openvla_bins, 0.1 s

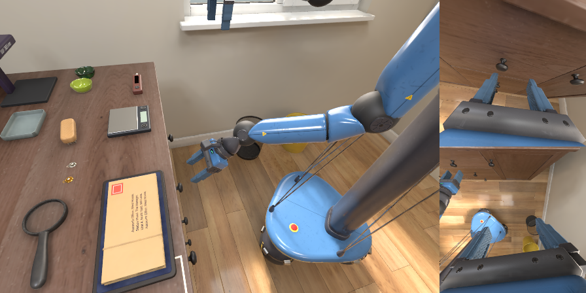R -5 -425 715, -10 70 71, -46 -67 59, 94. L -89 81 719, -74 54 39, -27 -78 56, 62. Camera 1374, 4 -68 -73

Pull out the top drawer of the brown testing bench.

128 128 128 128 128 128 255 129 138 130 127 125 129 168
